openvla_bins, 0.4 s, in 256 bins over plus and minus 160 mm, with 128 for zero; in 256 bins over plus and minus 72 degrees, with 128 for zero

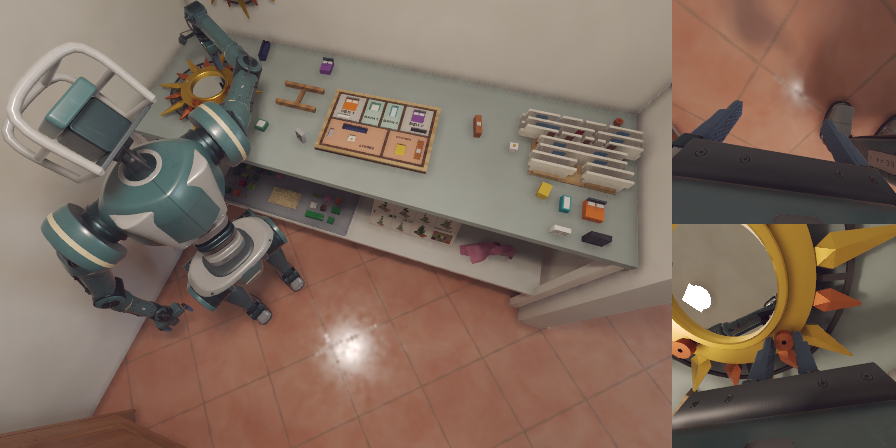R -484 -656 1328, 4 40 91, -56 -75 35, 26. L -718 438 1492, 5 42 91, 69 -67 27, 110. Base. Camera 1796, -5 -40 -91

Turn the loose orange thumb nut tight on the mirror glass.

129 128 128 132 159 200 34 128 128 128 128 128 128 255 128 128 128
